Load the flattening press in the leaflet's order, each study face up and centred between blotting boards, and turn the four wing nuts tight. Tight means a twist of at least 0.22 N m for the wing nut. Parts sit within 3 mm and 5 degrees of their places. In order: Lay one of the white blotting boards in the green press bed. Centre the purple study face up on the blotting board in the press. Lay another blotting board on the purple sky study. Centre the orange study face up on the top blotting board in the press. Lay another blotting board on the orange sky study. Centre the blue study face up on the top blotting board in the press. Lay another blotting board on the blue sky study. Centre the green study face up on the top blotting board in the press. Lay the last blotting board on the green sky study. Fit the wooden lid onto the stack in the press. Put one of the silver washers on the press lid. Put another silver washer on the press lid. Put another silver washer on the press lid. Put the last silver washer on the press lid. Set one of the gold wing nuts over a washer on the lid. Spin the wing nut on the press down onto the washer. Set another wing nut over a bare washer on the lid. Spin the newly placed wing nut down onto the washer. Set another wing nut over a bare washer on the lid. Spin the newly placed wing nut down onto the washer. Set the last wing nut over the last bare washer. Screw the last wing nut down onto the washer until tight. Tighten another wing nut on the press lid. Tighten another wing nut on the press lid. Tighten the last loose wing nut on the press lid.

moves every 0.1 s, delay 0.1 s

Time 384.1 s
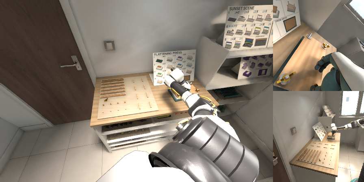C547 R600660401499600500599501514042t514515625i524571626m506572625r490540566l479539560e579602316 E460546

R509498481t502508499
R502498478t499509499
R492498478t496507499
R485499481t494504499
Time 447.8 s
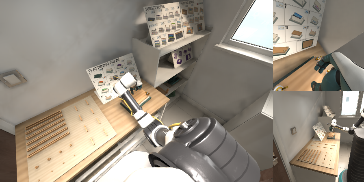C547 R502647390500600499539500592029t515525624i524569625m507569625r490540566l479539559e530628301 E460546

hold
hold
hold
hold
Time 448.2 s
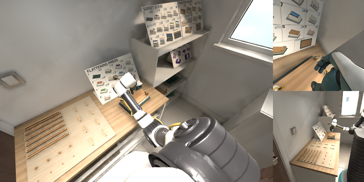C547 R501647390500600500539500592029t515525624i524569625m507569625r490540566l479539559e527628302 E460546

hold
hold
hold
R502498500498493500500
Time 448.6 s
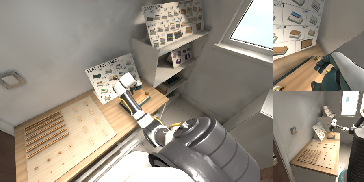C547 R501647390500600500539500592029t515525624i524569625m507569625r490540566l479539559e528628301 E460546

R504498501497485500500
R508499505495473499500
R511499507493463499500
R513498510493456500500
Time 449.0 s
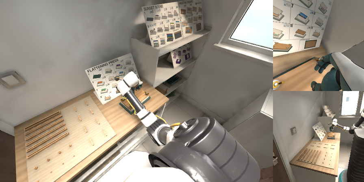C547 R502647390501600496526503597029t515525624i524569625m507569625r490540566l479539559e534627304 E460546

R514498510494453501500
R515499509495452502500
R516499508495452504500
R517499507496452506500
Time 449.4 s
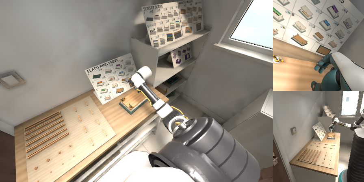C547 R507647394506599489465513593029t515525624i524569625m507569625r490540566l479539559e554619312 E460546

R518499507496455508500
R519499506498457509500
R518497505499458509500
R516498504502459508500
